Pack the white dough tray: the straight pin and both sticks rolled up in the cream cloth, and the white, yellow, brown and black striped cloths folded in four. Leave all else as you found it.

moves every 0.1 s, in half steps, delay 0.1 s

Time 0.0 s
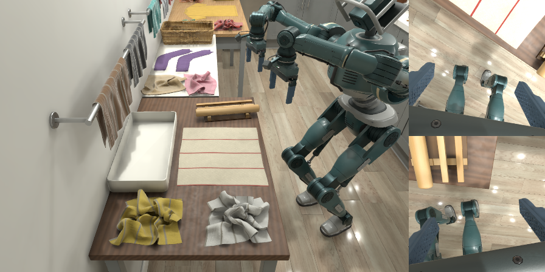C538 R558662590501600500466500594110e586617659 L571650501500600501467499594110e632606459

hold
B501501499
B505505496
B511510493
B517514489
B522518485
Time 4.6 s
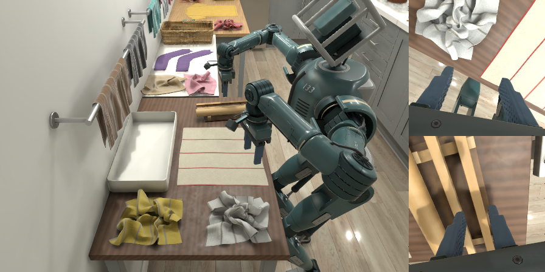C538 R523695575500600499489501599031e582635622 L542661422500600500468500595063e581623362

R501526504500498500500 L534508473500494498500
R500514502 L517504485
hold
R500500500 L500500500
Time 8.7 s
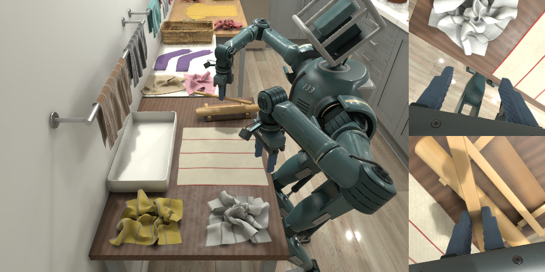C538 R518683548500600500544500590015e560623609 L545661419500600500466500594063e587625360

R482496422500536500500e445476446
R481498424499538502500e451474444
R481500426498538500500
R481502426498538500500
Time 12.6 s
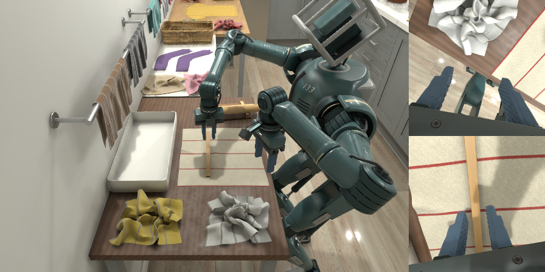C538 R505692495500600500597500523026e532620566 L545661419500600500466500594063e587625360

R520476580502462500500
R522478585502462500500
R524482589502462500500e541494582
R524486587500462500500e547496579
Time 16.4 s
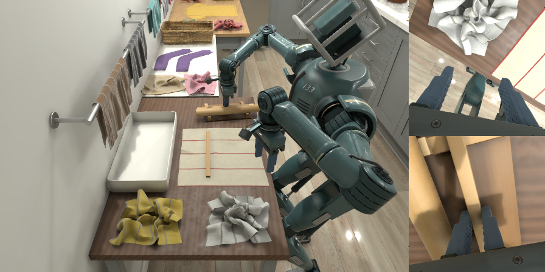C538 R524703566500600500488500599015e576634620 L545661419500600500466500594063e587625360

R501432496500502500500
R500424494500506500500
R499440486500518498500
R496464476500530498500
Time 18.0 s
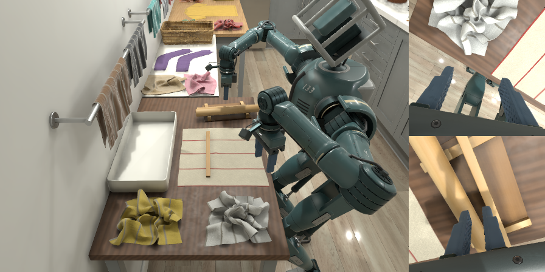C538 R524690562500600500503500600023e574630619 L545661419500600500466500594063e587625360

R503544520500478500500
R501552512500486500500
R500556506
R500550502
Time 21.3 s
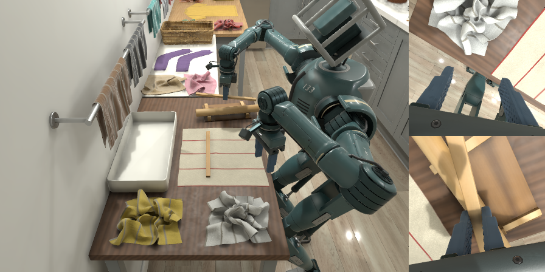C538 R523685552500600500526500597015e565625613 L545661419500600500466500594063e587625360

R486490429498538500500
R486492427498538500500
R488496427500536500500
R486498429500536500500e451478444
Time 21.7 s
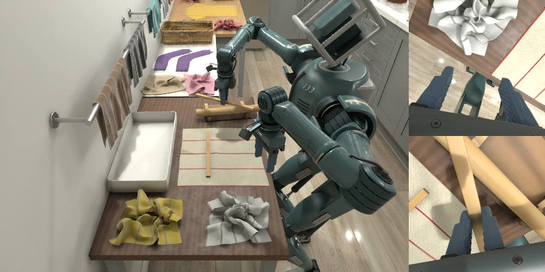C538 R520683535500600501554500584015e553620602 L545661419500600500466500594063e587625360

R487498431498538500500e457478445
R487500433498538500500e462482446
R489502431498538500500
R488506427500538500500
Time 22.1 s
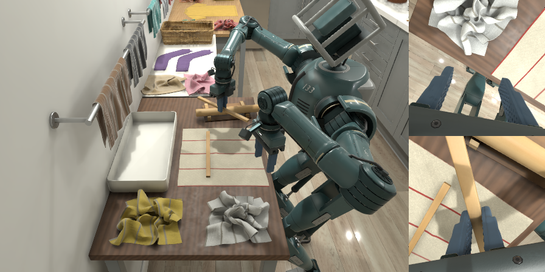C538 R518683522500600500573500568015e544616590 L545661419500600500466500594063e587626360

R486510421500538500500
R486514419498536500500
R487516423498536500500
R487518425498538500500e474498428
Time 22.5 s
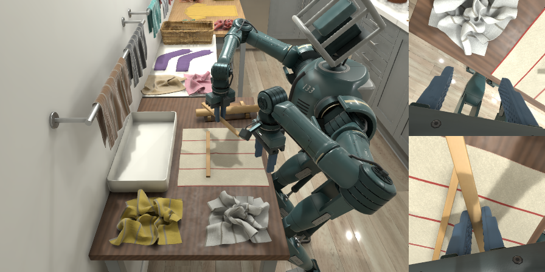C538 R515685505500600500589500546015e536616574 L545661419500600500466500594063e587625360

R489522431500538500500e478500429
R491524438500536500500e482504436
R491528449498536500500
R492532461498536500500
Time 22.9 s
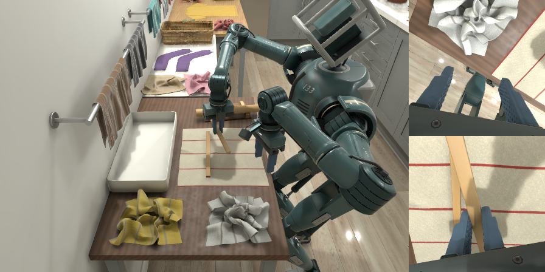C538 R513690491500600501598499520015e532617560 L545661419500600500466500594063e587625360

R496540474500534500500
R498558484500520500500
R500572492
R501562498
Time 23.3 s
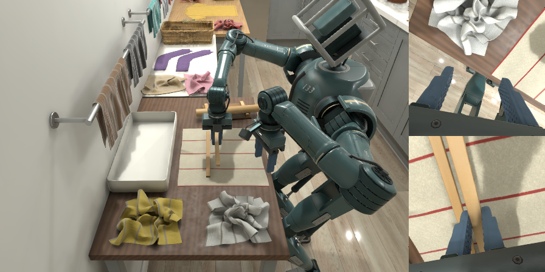C538 R512701486501600500600499500015e529623555 L545661419500600500466500594063e587625360

R500542500500500502500
R500520500
R500506500
hold
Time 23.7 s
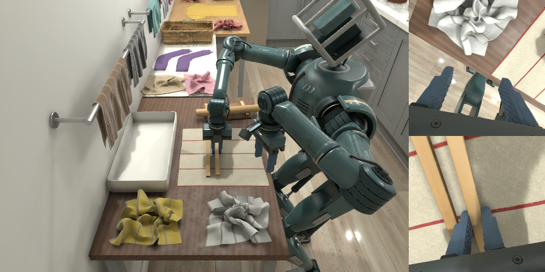C538 R512709486500600500600500500015e529625554 L545661419500600500466500594063e587625360

hold
R500500500500500500510
R500500500500500500509
hold
hold
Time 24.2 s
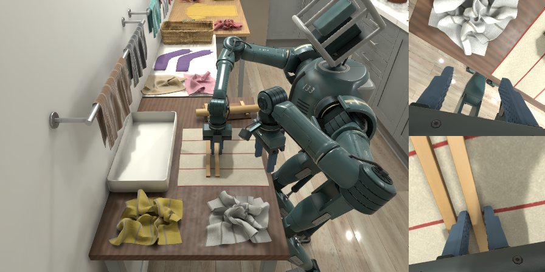C538 R512709486500600500600500500024e529626554 L545661419500600500466500594063e587626360

hold
hold
R500488500
R500468500
R499450504500496500500
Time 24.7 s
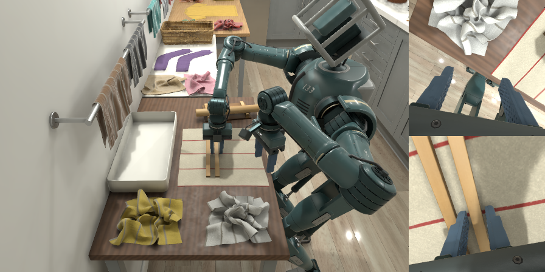C538 R512706486500600500600500500024e529624554 L545661419500600500466500594063e587626360

R500440508500488500500
R502442516500478500506
R504452526500470500500
R507460535500466500506
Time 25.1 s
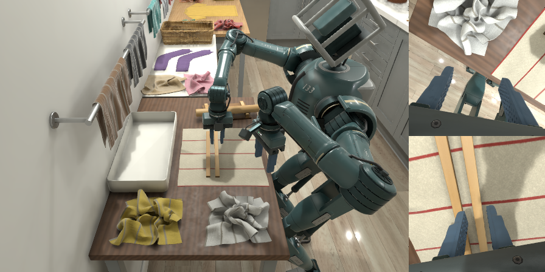C538 R512694489499600500599501515030e531619560 L545661419500600500466500594063e587626360

R509466543500464500500e515480544
R510470549502464500503
R512472555502464500500
R513476561500464498504
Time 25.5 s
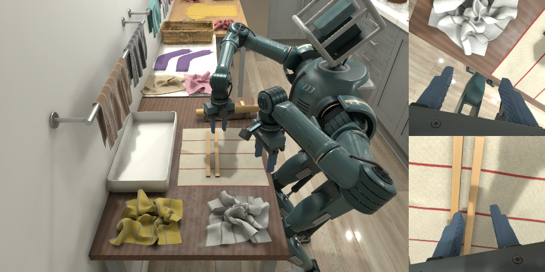C538 R515686501500600500590500544040e535615570 L545661419500600500466500594063e587625360

R512480563500464500500
R512484563502464500503
R514486563502464500500
R513492559500464500500
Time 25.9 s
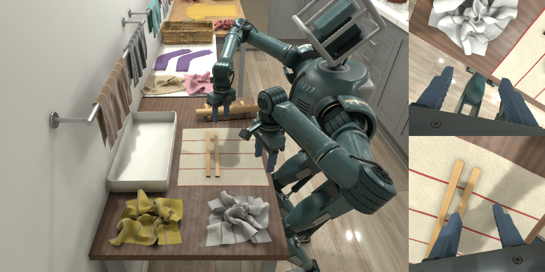C538 R517683513500600500577500564043e541616584 L545661419500600500466500594063e587625360

R512496555500464500500
R512500555502464500504
R514502556502464500500e532508546
R515502558502464500500e537508548
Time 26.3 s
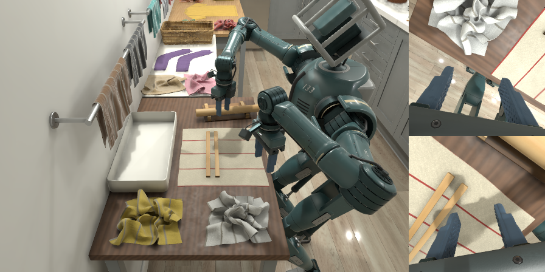C538 R520683525500600500557500582047e547618595 L545661419500600500466500594063e587625360

R515502560500464500500e541512549
R516506562500464500504e543516549
R516508562502464500500
R513508561502464500500
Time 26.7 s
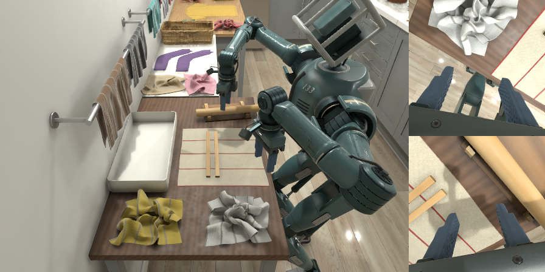C538 R523684538499600500533500594051e556621606 L545661419500600500466500594063e587625360

R514510556502464500500
R513512550500464500503
R511514545500464500500
R509516535502464500500
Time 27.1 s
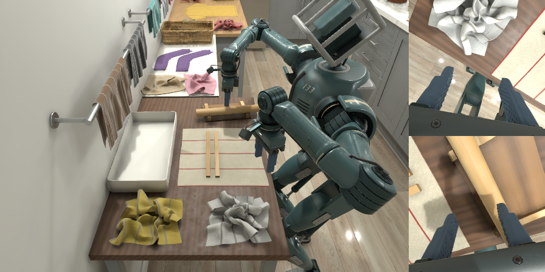C538 R526686549500600499507501600054e566626614 L545661419500600500466500594063e587625360

R504518526502464500500
R502536518500472500500
R501564510
R499572504e491520496
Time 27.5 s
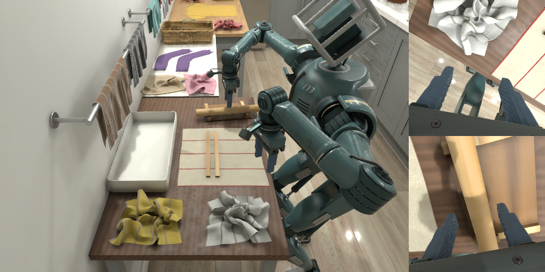C538 R526695553500600500488500599054e568631616 L545661419500600500466500594063e587625360

R498558500502500500500e489512497
R500534500e493506498
hold
hold
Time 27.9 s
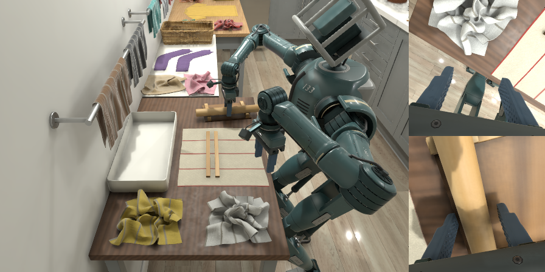C538 R526703554500600501488499599054e567632615 L545661419500600500466500594063e587626360

hold
hold
R500500500500500500460
R500500500500500500460
R500500500500500500460
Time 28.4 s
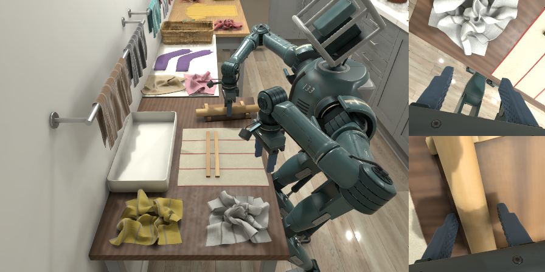C538 R526703553500600500488499599045e567632615 L545661419500600500466500594063e587626360

R500500500500500500460
R500500500500500500463
hold
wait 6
R500482500
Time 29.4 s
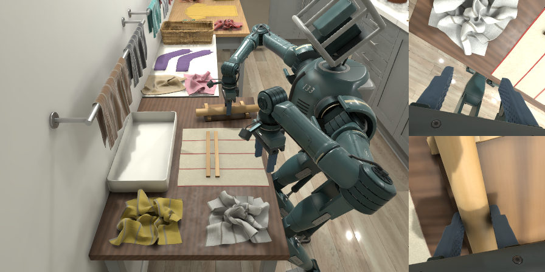C538 R526703553500600500488500599035e567632615 L545661419500600500466500594063e587626360

R500462500
R499440494500504500500
R499430486500510500500
R496444474500520500500
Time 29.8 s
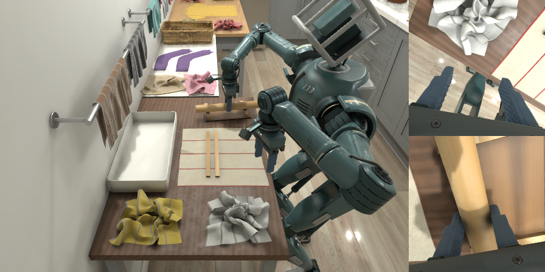C538 R526694553500600500490500599035e567629615 L545661419500600500466500594063e587626360

R494464467500528500500
R493480463500532500500e469476475
R490486461498534500500e471478476
R488488460498534500500e468482473
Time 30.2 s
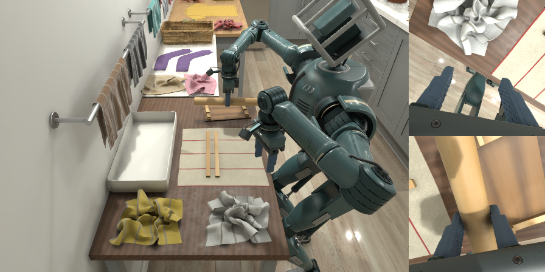C538 R525687546500600501511499599035e561624610 L545661419500600500466500594063e587625360

R485490458498534500500e465484468
R484492454500534500500
R484492454500532500500
R482492453498532500500
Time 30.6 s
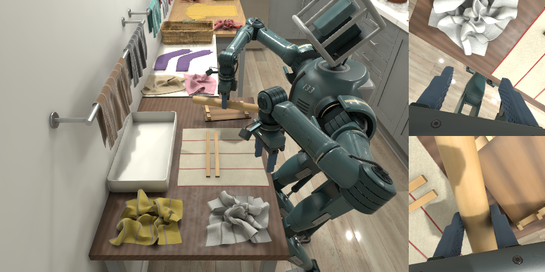C538 R522685536500600500536500593035e553621603 L545661419500600500466500594063e587625360

R482494453498534500500
R484496452500534500500
R483496451500534500500
R484496452500534500500
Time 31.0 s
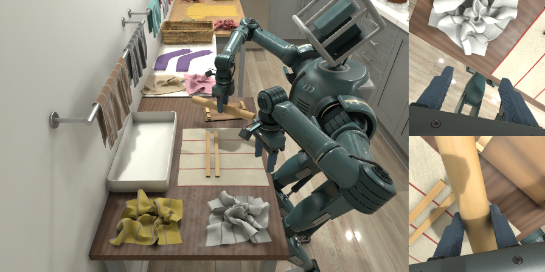C538 R518684526500600500558500582035e546619594 L545661419500600500466500594063e587625360

R486498452498534500500e475486457
R485500450498534500500e476484453
R485502448500534500500
R483504442500532500500
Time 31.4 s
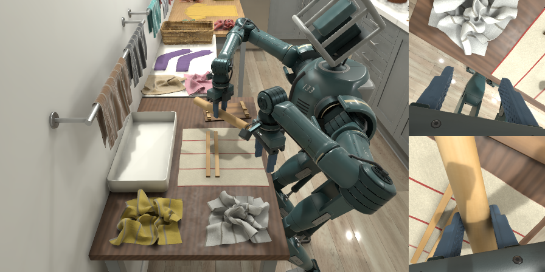C538 R515684515500600500577500564035e540616584 L545661419500600500466500594063e587626360

R483506440500532500500
R482508438500534500500
R484510438499534502500
R485512440499534502500
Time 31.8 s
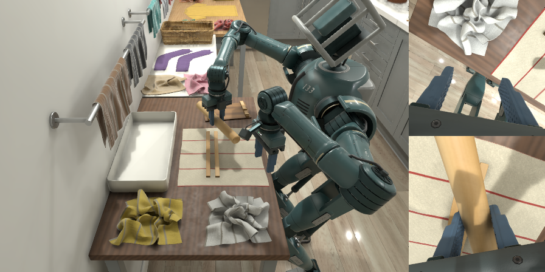C538 R511686502501600501590499543035e535616571 L545661419500600500466500594063e587626360

R486516444500534500500
R487520450500532500500
R489522457498534500500
R492522467498534500500
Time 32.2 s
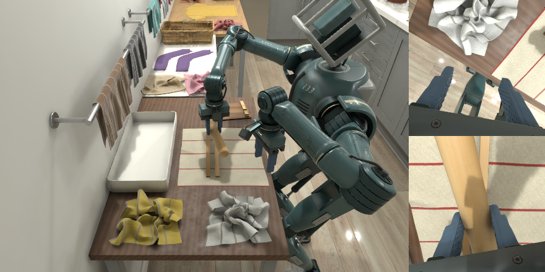C538 R508690491500600500598500519035e531618560 L545661419500600500466500594063e587626360

R494528475500532500500e494506468
R498548484500520500500e492516475
R499562490e490530486
R501558496e492530492
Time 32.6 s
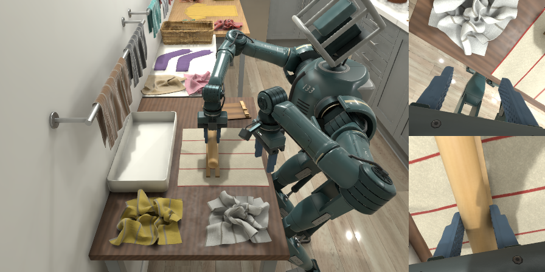C538 R508698486500600500600500500035e529622555 L545661419500600500466500594063e587625360

R500540498e496518493
R500516500
hold
hold
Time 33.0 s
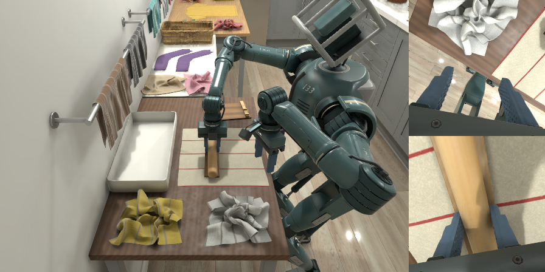C538 R508706485500600500600500500035e529625553 L545661419500600500466500594063e587626360

hold
R500500500500500500515
hold
hold
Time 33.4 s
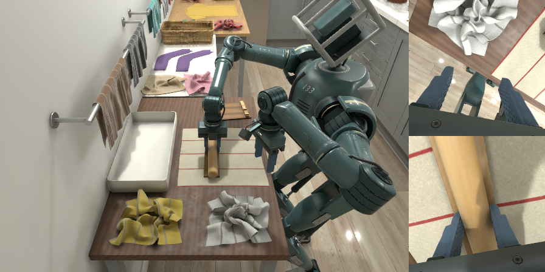C538 R508706485500600500600500500044e529625553 L545661419500600500466500594063e587626360

hold
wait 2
R500498500 L498500500500498500500
R500486500 L490504502500492500500
R499472502 L479510505500484500493
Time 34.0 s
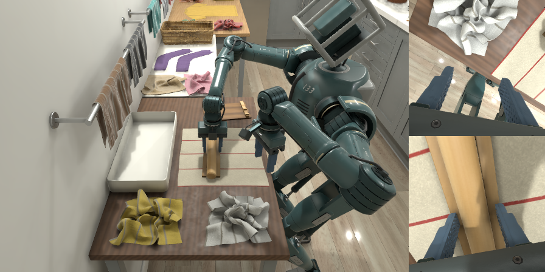C538 R508705485500600500600500500050e529624554 L544662420500600500464500593063e586625360

R499460502 L468518510500474500500
R499452502500500500496 L458522513500466500493
R497456505 L451524517500464500500
R496466507 L449526519500464500496
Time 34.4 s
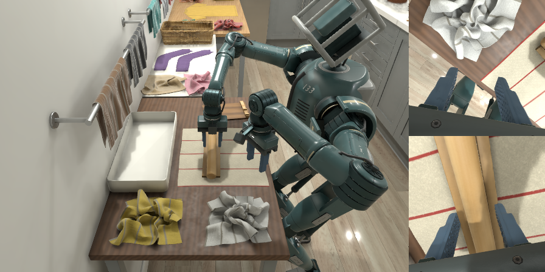C538 R507696486500600500600500500046e530620556 L537665422501600500446500584051e579623362

R494478510 L445528520500464502500
R489488515500500500496 L443530520499464502497e455482526
R482494525 L440532525500464500500e450480531
R474496535 L437536528500464500497
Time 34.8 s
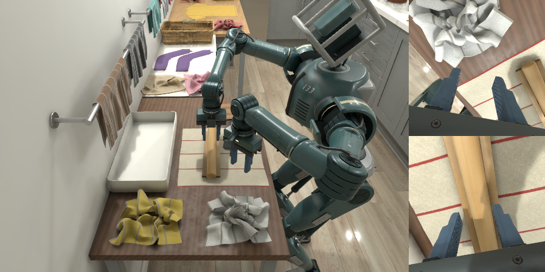C538 R505692489500600500600500500042e531618558 L525672426501600499426501567044e569619368

R470498543 L434538531500464502500
R465498548502500500495 L432538534500466502496
R461500551 L431540536500464502500
R461500549 L433542536499464502500
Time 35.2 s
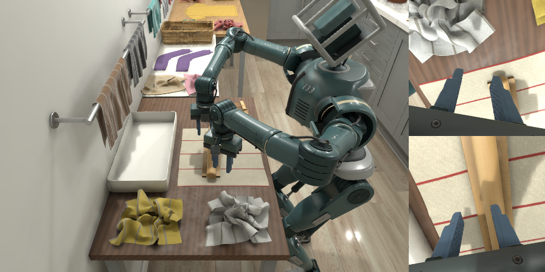C538 R498691498500600500600500500037e532620565 L511680434501600500411501545037e557619377

R462500547 L433542537499466502500e445502553
R464502544500500500497 L434542541500470502496e446506557
R465512540 L435542545500472502500e447514559
R466522537 L436544547500474502500e450516562
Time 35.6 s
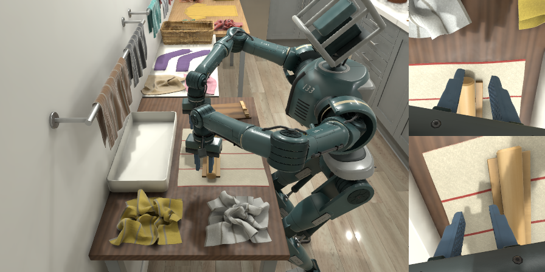C538 R490692508500600500600500500034e532622569 L497689442501600500402501522033e545621389

R466530535 L437544551500476502500e449524568
R465534534 L443542552500478500500e457526567
R473530525 L454532540500482500500
R484520517 L469522526500488502500
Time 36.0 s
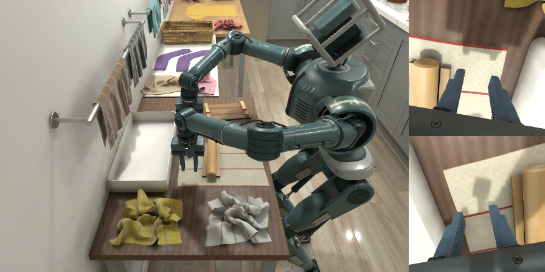C538 R483698515500600500600500500034e532626570 L484698453501600499400501504033e535626403

R492516508 L487518514
R497518503 L497518505
R500524500 L500524498
R500528498 L500528498
